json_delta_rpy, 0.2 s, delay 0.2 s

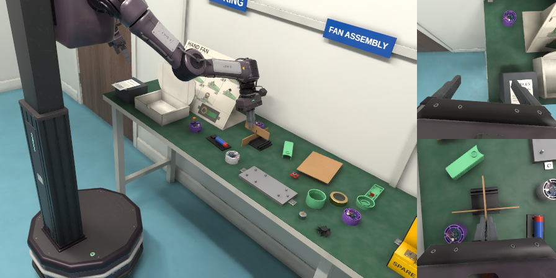R 561 -445 70, -1 -34 -94, -100 2 0, 2. L 407 278 170, 37 -5 -93, -14 -99 0, 110. Base. Camera -559 -1226 829, 63 57 -53, 71 -70 9

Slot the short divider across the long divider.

{"right": {"position": {"x": -0.3, "y": -0.2, "z": -10.0}, "rotation": {"roll": -0.1, "pitch": 0.1, "yaw": 0.1}, "grip": 0.00}}
